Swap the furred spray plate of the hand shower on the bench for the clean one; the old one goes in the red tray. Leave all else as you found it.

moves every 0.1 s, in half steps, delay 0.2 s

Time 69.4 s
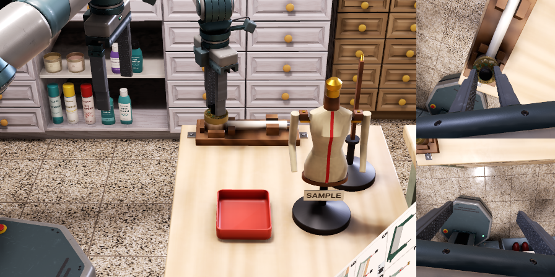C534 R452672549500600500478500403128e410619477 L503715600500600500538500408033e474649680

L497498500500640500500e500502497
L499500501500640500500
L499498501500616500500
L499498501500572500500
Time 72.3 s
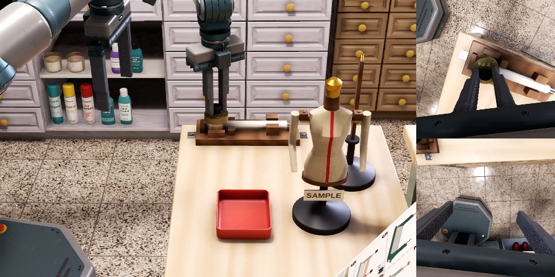C534 R452672549500600500478500403128e410619477 L503715600500600500583500556024e474647681

L496498502500360500500
L496498502500360500500e500490494
L496498502500360500500
L496498502500360500500
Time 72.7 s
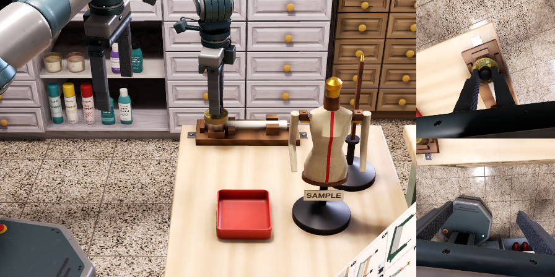C534 R452672549500600500478500403128e410619477 L503715600501600500515500599024e473645681

L496498502500360500500
L497498500500360500500e500490492
L497498500500358500500
L497494500500384500500
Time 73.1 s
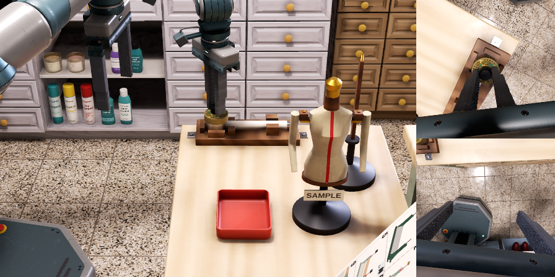C534 R452672549500600500478500403128e410619477 L503715600501600500437501577024e473643681

L497488500500428500500
L497484500
hold
hold
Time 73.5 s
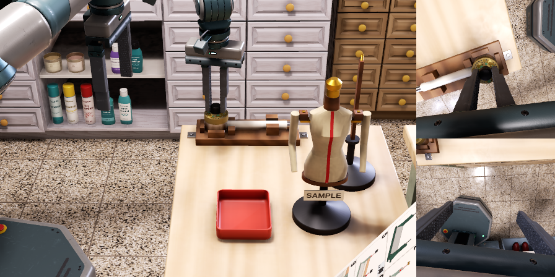C534 R452672549500600500478500403128e410619477 L503714600501600500402500519024e473641680

hold
hold
R521512525500500494460 L499478501
R544526547498500490460 L502458504
R567540569497498489464 L513440521e493472510
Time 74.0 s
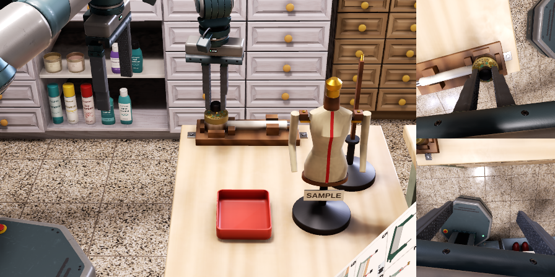C534 R452672549500600500478500403128e410619477 L503713600500600501401500515024e473641680

R576544580497498489500 L531440543e491470522
R580548584497498489500 L552450565
R580548584498500487500 L565464580
R580548584498500487500e562520580 L572478590500500500500
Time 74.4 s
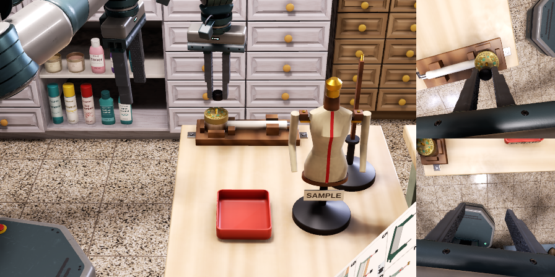C534 R462678559505600499478500402081e419620486 L505705603501600500401501515024e472636682

R580548584498500487500e556520580 L575488592
R580548584498498487500 L576494594
R580548584500498486500 L575496595
R580550581498498484500 L576498594
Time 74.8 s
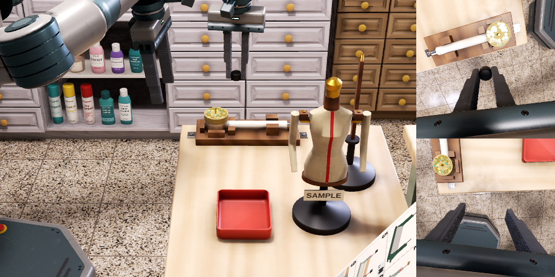C534 R476687573511599497478500402081e430623500 L517700617500600500401500515024e470636689

R579552580498498484500 L574498591e499508510
R577554578497498486500 L569498587
R574556573498500487500 L563496579
R561554560498500487500 L541496553
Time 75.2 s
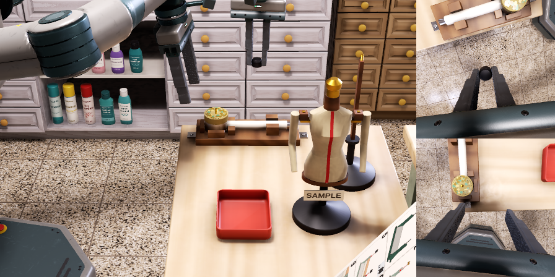C534 R490696587518598496479500402081e438628515 L531700633500600500401500515024e470638693

R547550544500500486500
R526534525 L503496506
R510516510
hold
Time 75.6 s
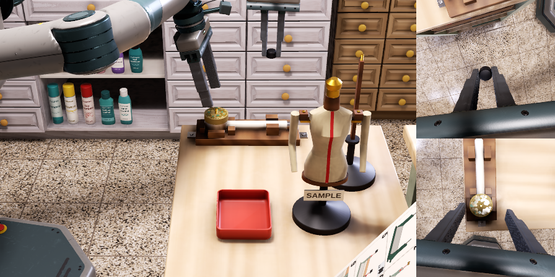C534 R501705599525597494479499402081e444634528 L539700644500600500401500515024e470638694

hold
hold
hold
hold
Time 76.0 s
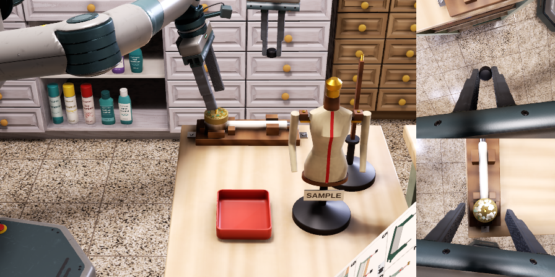C534 R503708600527596495480500402081e444636529 L539700644500600500401500515024e470638694

R497496497 L497496497
R496496496 L497496494
hold
hold
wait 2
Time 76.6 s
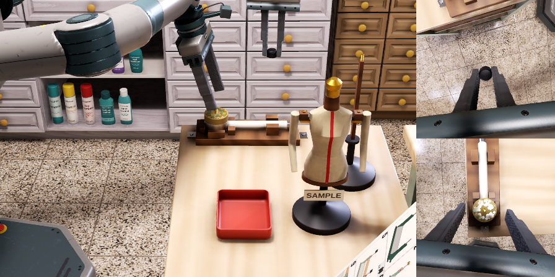C534 R503708600527596495480500402081e444636529 L539700644500600500401500515024e470638694

R497518500
R497536500
R497548500
R499546499
R499538499
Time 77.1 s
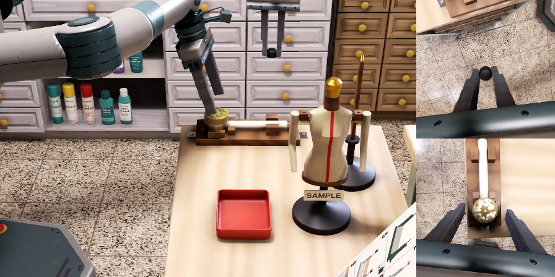C534 R503711600527596495480500402081e444637529 L539700644500600500401500515024e470638694

R499530499500498500500
R499518499
hold
hold
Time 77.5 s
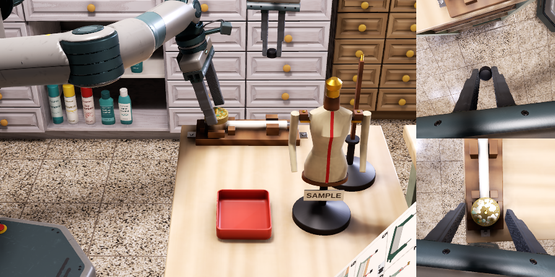C534 R503718600527596495480500402081e445641529 L539700644500600500401500515024e470638694

hold
hold
R497498497500500500460
R497498497500500500460
R497498497500500500460
